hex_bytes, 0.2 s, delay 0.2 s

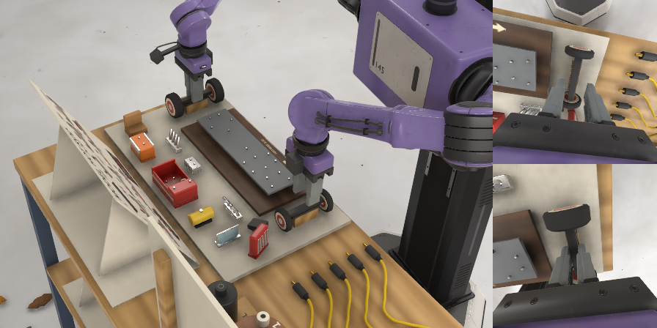R -122 1076 1463, 0 100 0, -54 0 84, 13. L 126 1041 1082, 0 100 0, 54 0 -84, 34. Base. Camera 1914, 0 67 75, 100 0 0

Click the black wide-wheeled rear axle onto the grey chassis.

7FC7BB6FE800800800FFF800800800800800800A3B800800800
